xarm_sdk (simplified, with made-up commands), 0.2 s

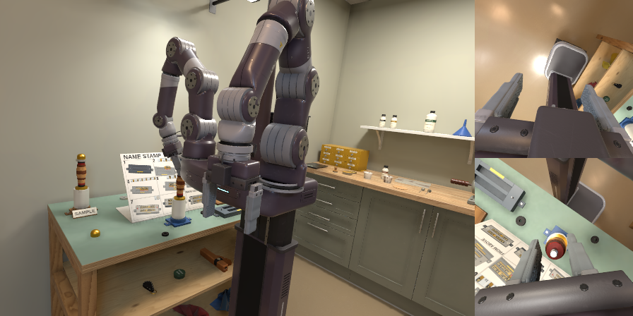R 24 -335 1090, -29 29 -91, 71 70 0, 41. L 274 232 1147, -1 0 -100, 20 -98 0, 94. Base. Camera 627 600 1363, -69 -70 -18, -72 68 10
right.set_servo_cartesian([23.7, -335.2, 1089.6, 179.9, -24.1, 134.7])
right.set_gripper_position(370)
left.set_servo_cartesian([274.3, 231.9, 1147.3, -179.8, 0.6, 11.3])
left.set_gripper_position(850)
base.move(0.0, 0.0, 0.0)

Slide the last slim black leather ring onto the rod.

right.set_servo_cartesian([26.9, -338.7, 1100.0, 179.9, -24.1, 134.7])
left.set_servo_cartesian([274.3, 231.9, 1147.3, -179.7, 0.6, 11.3])
base.move(-0.1, 0.0, 0.0)
